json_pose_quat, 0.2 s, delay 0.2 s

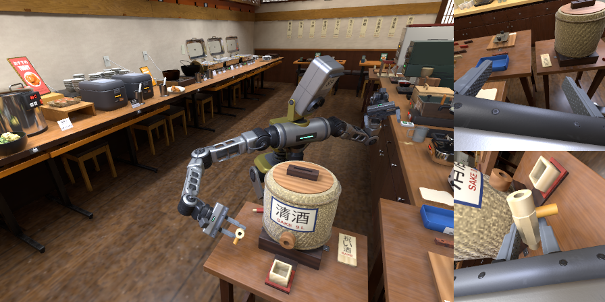R 428 -474 808, 48 76 -44, 36 -63 -69, 28. L 265 278 1057, 71 -64 -30, -70 -61 -37, 110. Base. Camera 1010 -701 1446, -85 27 -45, 32 95 -3
{"right": {"position": [0.428, -0.474, 0.808], "rotation": [0.428, -0.847, -0.056, -0.311], "gripper": 0.028}, "left": {"position": [0.265, 0.278, 1.057], "rotation": [0.100, 0.679, -0.432, 0.584], "gripper": 0.110}, "base": [0.000, 0.000, 0.000]}

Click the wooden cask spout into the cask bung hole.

{"right": {"position": [0.466, -0.460, 0.814], "rotation": [0.530, -0.789, 0.032, -0.309], "gripper": 0.000}, "left": {"position": [0.265, 0.277, 1.057]}}
